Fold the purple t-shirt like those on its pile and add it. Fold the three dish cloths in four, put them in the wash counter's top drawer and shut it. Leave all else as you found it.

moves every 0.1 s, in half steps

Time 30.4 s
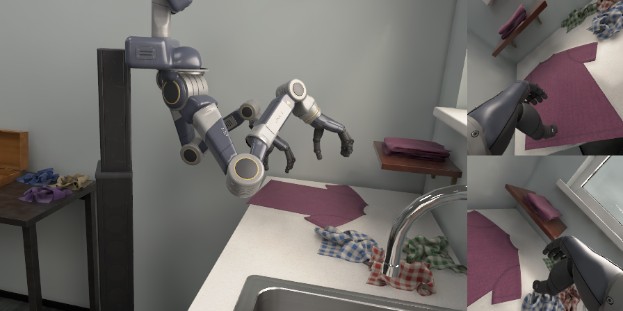C515 R578576557517598503598483511060t515509624i521585625m504584625r488585622l472587609e509578501 L544605614500600500401500517060t515490624i521416626m504416625r488415622l472413609e463601649

R494552496499530507500 L479516461500510500500
R496554495499530507500e492518515 L479518461500510500500
R496554495499530507500 L480516463498508501500
R496552495501532506500 L481516467498508501500
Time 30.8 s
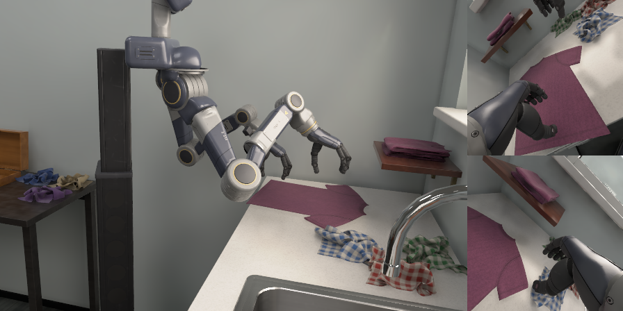C515 R577588556512599499599488489060t515509624i521585625m504584625r488585622l472587609e507583505 L540609606500600500403500524060t515490624i521416626m504416625r488415622l472413609e461602648

R494550496501532506500 L483516470500508500500
R493546499501530506500 L483516470500508500500
R493544499501530506500 L484516472500508500500
R493542499503532505500e501510520 L486514476500506500500
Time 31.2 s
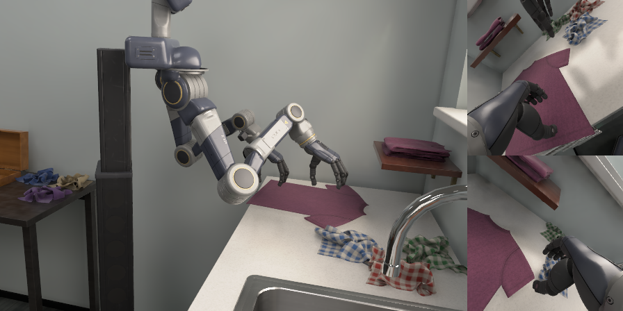C515 R576599555507600498594493465060t515509624i521585625m504584625r488585622l472587609e506587511 L536613599500600500404500529060t515490624i521416626m504416625r488415622l472413609e459603647

R491542500503532505500e500510518 L486514476499506498500
R491540500502530504500e499510521 L484514477499506498500
R489542501502532504500e497512521 L485516478500506500500
R489544501502532504500 L486518480500506500500
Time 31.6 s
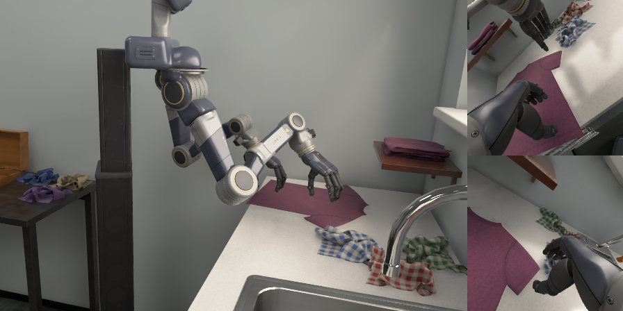C515 R574608555503600499583497444060t515509624i521585625m504584625r488585622l472587609e505589515 L534616594500600500406500534060t515490624i521416626m504416625r488415622l472413609e457604646

R491550500502530504500 L487522482500506500500
R492554502502526504500 L487526482
R493554504501520502500 L487528486500502500500
R494548501500514500500 L488528490
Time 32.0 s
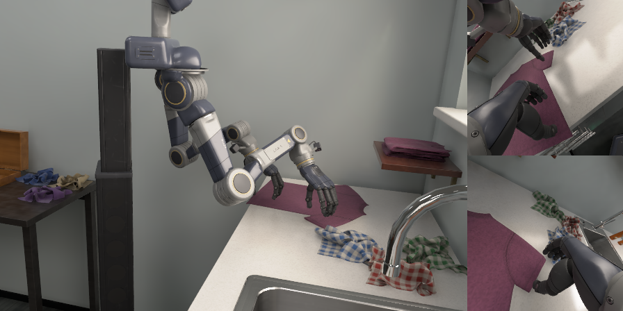C515 R573620555500600500570500429060t515509624i521585625m504584625r488585622l472587609e503593520 L531622590500600500407500537060t515490624i521416626m504416625r488415622l472413609e453604646

R494534501500510500500 L493522495
R496520502500506500500 L494514496
R498510501
L498500501
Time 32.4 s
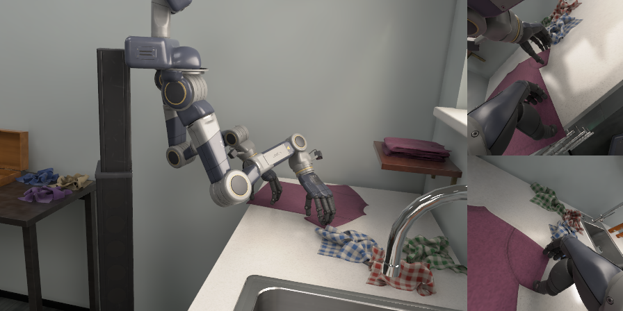C515 R573626555500600500566500425060t515509624i521585625m504584625r488585622l472587609e501594521 L530626589500600500407500537060t515490624i521416626m504416625r488415622l472413609e451605645

hold
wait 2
L498502501
R498500501 L498504501
R498502501 L498506501
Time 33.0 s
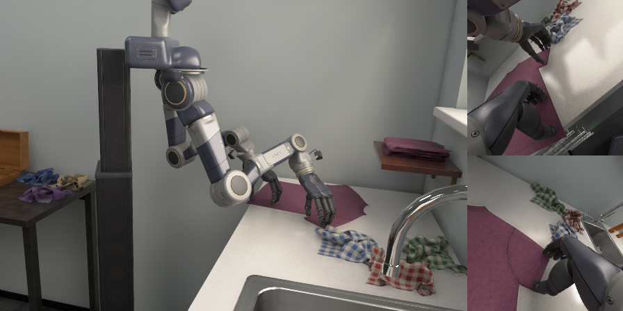C515 R573626555500600500566500425060t515509624i521585625m504584625r488585622l472587609e501594521 L531626589500600500407500537060t515490624i521416626m504416625r488415622l472413609e451605646

L498506501
R496500502 L498506501
R496502502 L498506501
L496506502
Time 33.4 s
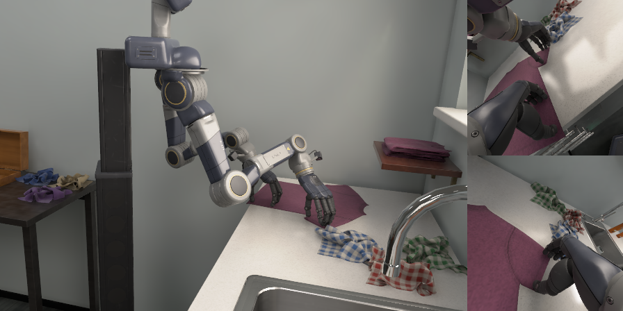C515 R572627555500600500566500425060t515509624i521585625m504584625r488585622l472587609e501594521 L531628589500600500407500537060t515490624i521416626m504416625r488415622l472413609e450605645

R497500499 L496506502
R497500499 L498506501
L498508501m500499501
R500500500 Lt501501500
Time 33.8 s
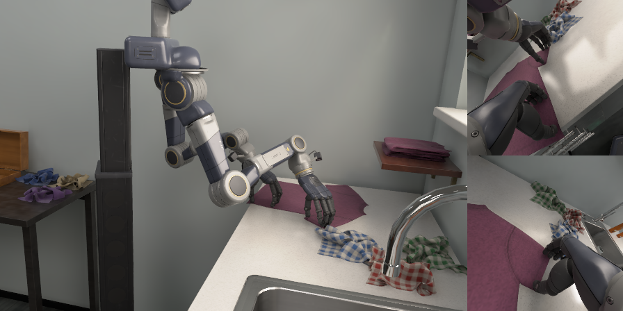C515 R572627555500600500566500425060t515509624i521585625m504584625r488585622l472587609e501594521 L531628589501600500407501537060t514491624i521416625m504416625r488415622l472413609e450605645

hold
hold
hold
R498500501
R498502501 Lm499498501
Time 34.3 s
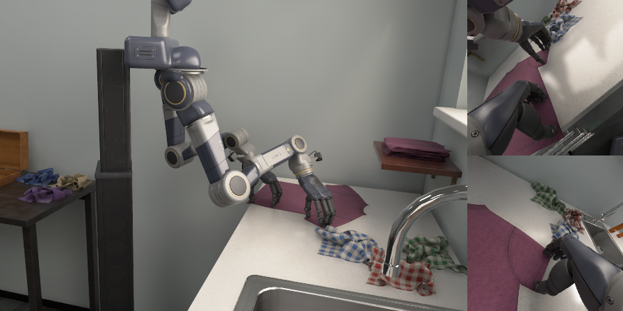C515 R572627555500600500566500425060t515509624i521585625m504584625r488585622l472587609e501594521 L531628589501600500407501537060t515491624i521416625m504417625r488415622l472413609e450605645

hold
R498502501 Lm499497501
R498502501
R498502501
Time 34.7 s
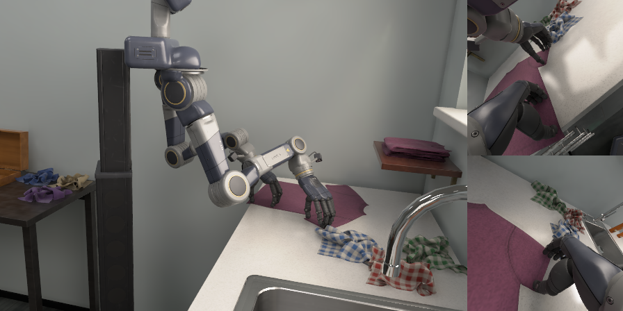C515 R572628555500600500566500425060t515509624i521585625m504584625r488585622l472587609e500595521 L531628589501600500407501537060t515491624i521416625m504416625r488415622l472413609e450605645

R498502501 Lt501500501
R498502501
R498502501 Lm500497501
R498504501
Lt501501500m500499501r500503500l500503500
Rm500501501 Lt501496500i500503500m500501500r500506500l500506500
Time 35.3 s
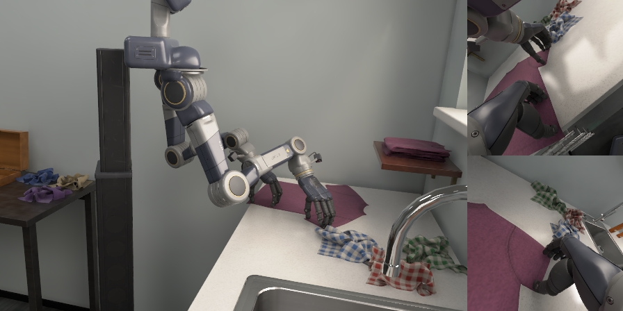C515 R572628555500600500566499425060t515509624i521585625m504584625r488585622l472587609e500595521 L531628589501600500407500537060t515491625i521416625m504416625r488416622l472414609e450605646

Lt501492499i500505500m500503500
Lt501490499i500506500m500504500r500504500l500503500
L496508500t500492500m500504500r500503500l500503500
Rt500504500i500496500m500496501r500496500l500496500 Lt500491499i500506499m500505499r500505500l500505500
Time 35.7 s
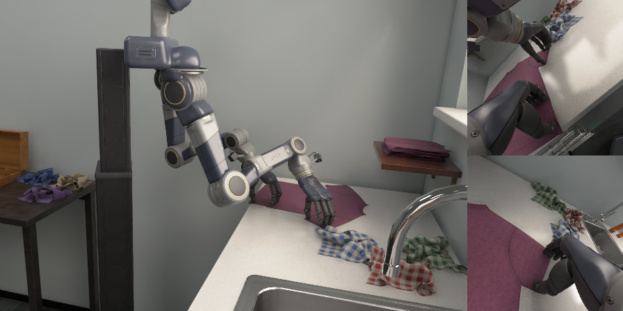C515 R573628555500600499566499425060t515509624i521585625m504584625r488585622l472587609e500595521 L531628589501600500407501537049t515484624i521421626m504419625r488422622l472420609e450605645

Rt500505500i500495500m500495500r500495500l500495500 L497508499t501480496i500513498m500509499r500505500l500505500
Rt500505500i500495500m500495500r500495500l500496500 L502508499t503466490i500520496m500513498r500505500l500504500
Rt500504500i500495500m500495500r500495500l500496500 L504506498t504465487i499520495m501514497r500505500l500505500
Rt500504500i500495500m500495500r500495500l500495500 L503504496t503476490i499517496m501512498r500508500l500508500
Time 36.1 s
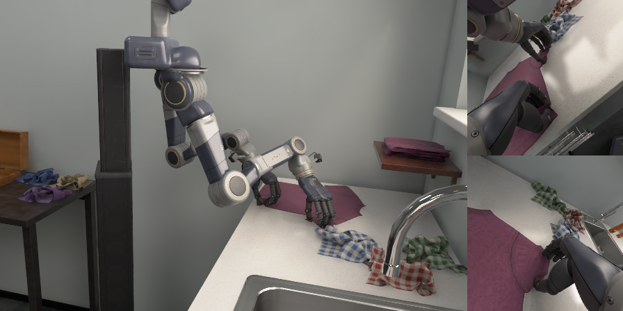C515 R573628555500600499566499425051t515513624i521579625m504579625r488579622l472581609e500595521 L531629589500600500407500537005t517455617i521438622m504433622r488428622l472426609e451605645

Rt500504500i500495500m500495500r500495500 L503504496i500514496m500510499r500509500l500509500
Rt500504500i500495500m500495500r500495500l500496500 L502506499t502485493i500515495m500508499r500507500l500508500
Rt500504500i500495500m500496500r500495500l500495500 L502506499t502482492i500517495m500508499r500506500l500506500
Rt500505500i500495500m500496500r500495500 L504506498t502482491m500507498r500504500l500504500
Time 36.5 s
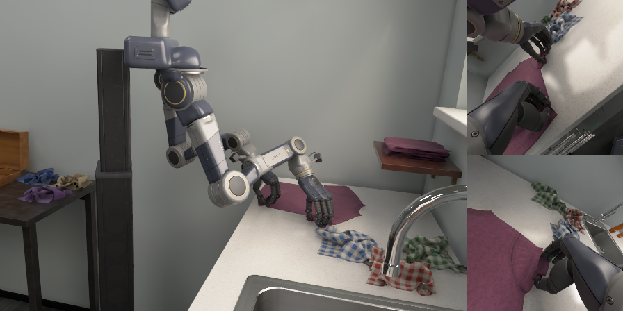C515 R573628555500600500566499425041t515517624i521573625m504573625r488573622l472575609e500595521 L532629588501600500407501537000t518455618i521439623m504440623r488438622l472436609e452604646

Rt500505500i500495500m500496501r500495500l500495500 L504508498t502481490i499518494m500508498r500504500l500504500
R498506501t500505500i500495500m500496501r500495500l500495500 L503508496t502479489i498519493m500508498r500504500l500504500
Rt500505500i500495500m500496500r500495500l500495500 L503508496i498519493
Rt500505500i500495500m500495500r500495500l500495500 L504508498t502477488i499520492m501508497r500503500l501502500
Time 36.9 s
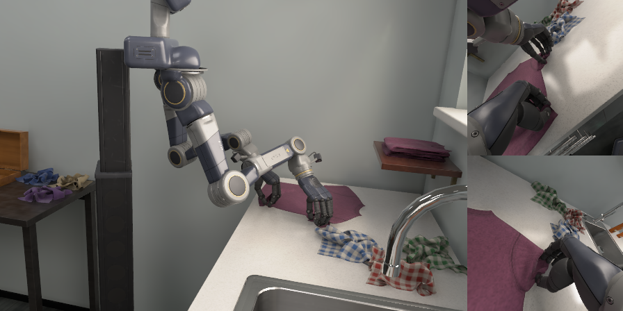C515 R573628555501600500566499425032t514521625i521567626m504568625r488566622l472569609e500595521 L534628587501600500407501537000t517455619i520439624m504443623r488443622l472441609e454604645

R498504501t501506500i500494500m500495500r500495500l500495500 L504510500i500521492r500503500l501502500
Rt501506500i500494500r500494500l500495500 L504508498
Rt500506500i500494500m500496501r500494500l500495500 L504508498t503476487m500508497l500502500
Rt500507500i500494500m500496501r500494500l500495500 L504508498i501522491
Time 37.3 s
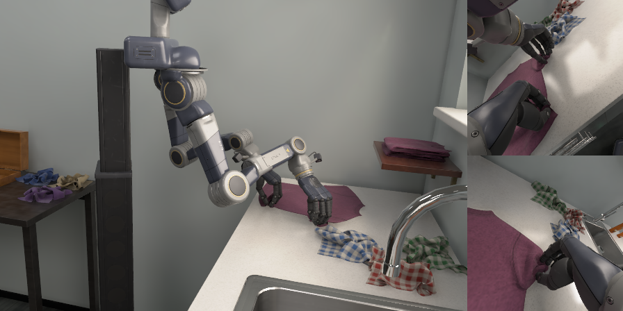C515 R573628555500600500566500425020t515526625i521560626m504562625r488559622l472563609e500595521 L535628587501600500407501537000t517455620i518440625m505443624r488445622l473443609e455604645

Rt500507500i500494500m500495500r500494500l500494500 L504508498t503475487m500509497r500501500
Rt500507500i500494500m500495500r500494500l500494500 L504508498l500501500
R497504499t500507500i500494500m500495500r500494500l501494500 L504508498t504474486i503523491r500502500l500501500
Rt500508499i500493499m500495500r500494500l501494500 L504508498m501509496l500501500
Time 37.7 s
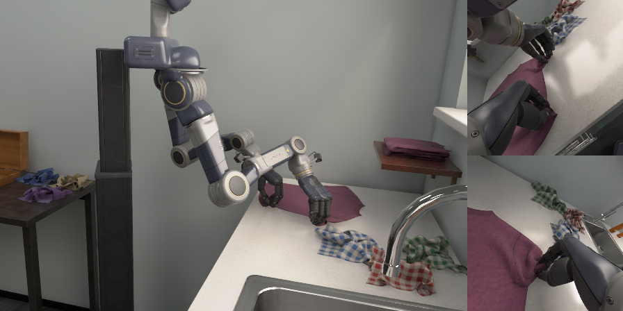C515 R573628555500600500566500425007t515533625i521554626m504556625r488552622l472555609e500595521 L536628587501600500407501537000t517455620i518440625m504444624r488446622l472445609e457604645

Rt500508499i500493498m500495500r500495499l500494500 Lm501510496l500501500
Rm500495500 L497508499t502474485i497523490r500502500l500502500
Rt500504499i500497499m500495500 Lt501473485
Rt500506498m500498499 Li497524490m500510495
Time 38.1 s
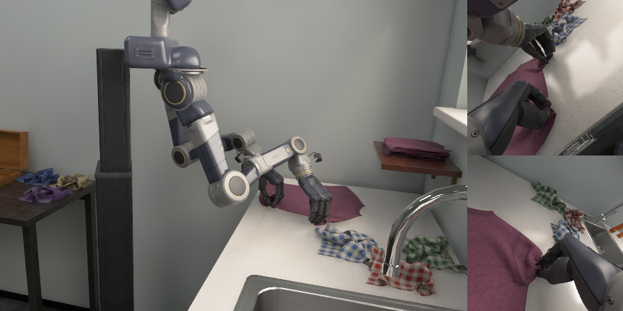C515 R573628555500600500566500425002t515534626i521551626m504551626r488547621l472549609e500595521 L537628586501600500407501537000t517454620i519440626m504445624r488448622l472446609e457603645

Rt502522493i499490496m500496497 L496508502501500502500
R498504501t504536484i498482492m501493495 Ll500501500
Rt506545476i497476488m501489494 Lt503472484i499525489m501510495r500501500
hold
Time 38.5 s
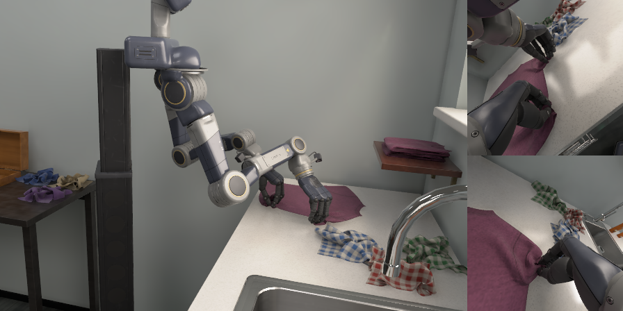C515 R572628555500600500566500425000t515537625i521552626m504551625r488547621l472549609e500595521 L537628587501600499407501537000t518455621i521440626m504445625r488449622l472447609e457603645

hold
hold
Rt505542476i497474487m503490495
hold
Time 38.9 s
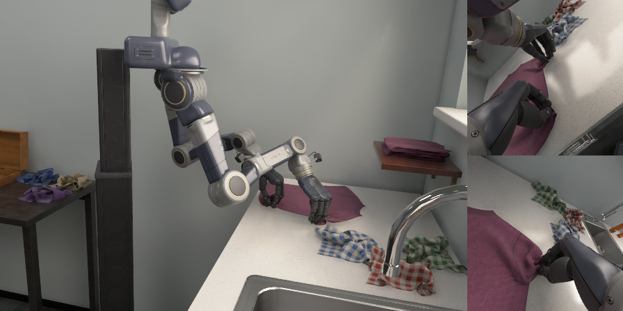C515 R572628555500600500566500425000t515539625i522553626m504549625r488547621l472549609e500595521 L537628587501600500407501537000t518454621i521440626m504445625r488449622l472448609e457603645

hold
hold
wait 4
R499498498 L495506498
R499488498 L494502496
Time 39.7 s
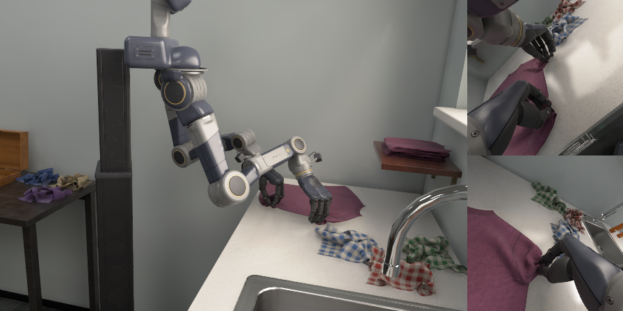C515 R572628555500600500566500425000t516538625i522553626m508550625r488547621l472549609e500595521 L537628587501600500407501537000t518454621i521440626m504445625r488449622l472448609e457603645

R498476496 L495494494m500511495
R496466493500498500500 L493486490501500502500
R497464488500496500500 L490480485501500502500i498526489m501511495r500501499l500501500
R496466487500496500500 L489482483
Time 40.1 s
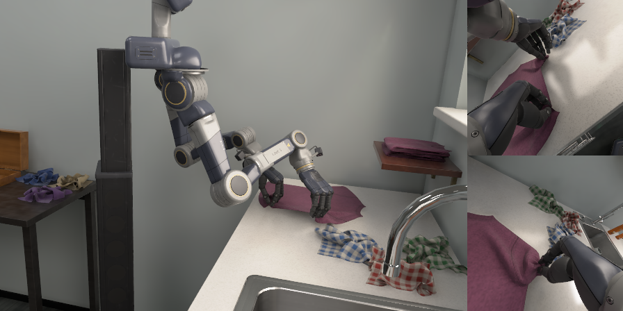C515 R573622554500600500567500426000t516538625i522553626m508550625r488547621l472549609e501594520 L536626584499600500407499537000t518454621i522440626m503446625r488450622l472448609e459603645

R496470482500494500500 L489484478
R498474477500492500500 L489486474t501471483i496526488r500501500
R497478470500492500500 L489488468t501471483m501511495
R497480466500494500500 L487490464
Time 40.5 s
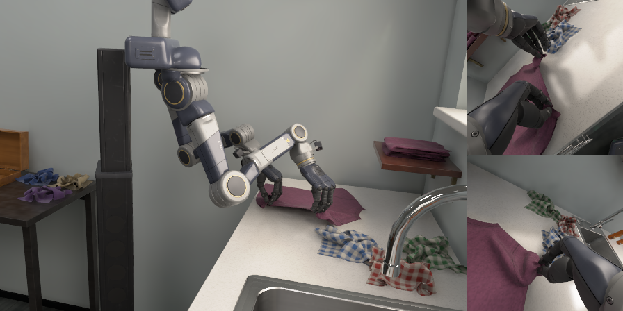C515 R572616549500600500571500430000t516538625i522553626m508550625r488547621l472549609e500593517 L534623578499600500407499537000t519455621i523441627m505446625r488451621l472449609e463602643

R496484464500494500500e486498476 L485492461l500501500
R496486464500492500500 L483494461
R497490470 L487496469
R497494479499498498500 L489498478
